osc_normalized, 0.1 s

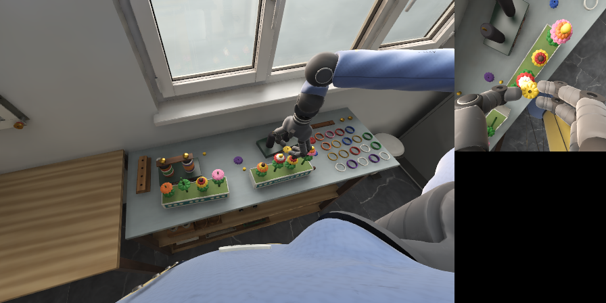R 509 -396 997, 1 0 -100, -85 -53 -1, 24, tips 0 -25 158, 15 21 160, -15 21 160. Base. Head -15 55. Camera 124 -28 1652, 55 -14 -82, -26 -97 0

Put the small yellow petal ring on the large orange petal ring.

[0.003, 0.149, 0.001, -0.002, 0.002, -0.008, 0.88, 0.000, 0.000, 0.000, 0.000, 0.000, 0.000, 0.000, 0.000, 0.000, 0.000, 0.000, 0.000, 0.000, 0.000]
